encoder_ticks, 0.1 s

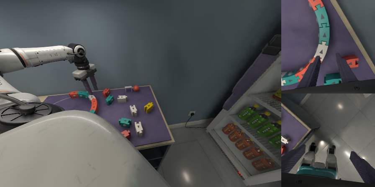R joints 135 18 -98 90 -47 97 -108, 371 -42 336, 0 0 -100, 0 -100 0, 128. L joints 64 112 -72 94 -82 84 104, 246 642 91, 0 1 -100, 87 50 0, 44. Torso joints 388. Base. Head 46 40. Camera 129 61 487, 53 55 -64, 72 -70 0
3587,2254,936,3073,1511,3151,817,128,2781,3317,1230,3118,1118,2999,3227,44,388,0,0,2048,2570,2505

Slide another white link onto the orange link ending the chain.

3587,2254,937,3071,1512,3153,815,128,2784,3285,1260,3220,1102,3012,3254,44,387,0,0,2048,2570,2505
